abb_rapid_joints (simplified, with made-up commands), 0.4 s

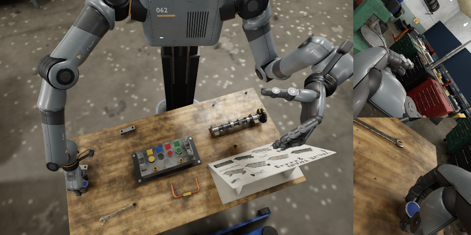R joints 67 50 -137 46 -130 -12 -94, 580 -452 824, -1 -1 -100, 100 4 -1, 26, tips 17 26 124, 25 67 124, 6 68 125, -13 40 66. L joints 14 27 21 136 75 -70 79, 522 192 1411, 14 -99 -4, -99 -14 8, 96, tips 17 13 122, 29 -106 123, 6 -107 125, -18 -107 121. Torso joints 829. Base. Camera 720 -25 1819, -43 0 -90, 1 100 0
T_ROB_R: MoveAbsJ [67.1,49.5,-137.0,46.2,-130.0,-12.1,-93.7], v10, fine, tool0;
T_ROB_R: g_MoveTo 25.7;
T_ROB_R: Set_thumb [16.5,25.6,123.8];
T_ROB_R: Set_index [25.3,67.0,124.5];
T_ROB_R: Set_middle [5.6,68.5,124.6];
T_ROB_R: Set_ring [-13.1,40.1,66.3];
T_ROB_L: MoveAbsJ [14.3,27.3,20.9,135.5,74.7,-69.7,78.9], v10, fine, tool0;
T_ROB_L: g_MoveTo 96.0;
T_ROB_L: Set_thumb [16.8,12.6,122.0];
T_ROB_L: Set_index [29.1,-106.0,123.5];
T_ROB_L: Set_middle [5.6,-106.9,124.6];
T_ROB_L: Set_ring [-18.0,-107.0,121.0];
Set_torso [828.6];
Set_base [0.0,0.0,0.0];

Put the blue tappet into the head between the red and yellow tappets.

T_ROB_R: MoveAbsJ [67.8,50.2,-137.0,47.3,-130.0,-11.9,-94.0], v20, fine, tool0;
T_ROB_R: g_MoveTo 8.4;
T_ROB_R: Set_thumb [17.7,35.8,121.4];
T_ROB_R: Set_index [25.4,62.8,123.5];
T_ROB_R: Set_middle [5.6,63.0,122.6];
T_ROB_R: Set_ring [-13.1,40.1,62.3];
Set_base [0.1,0.0,0.0];
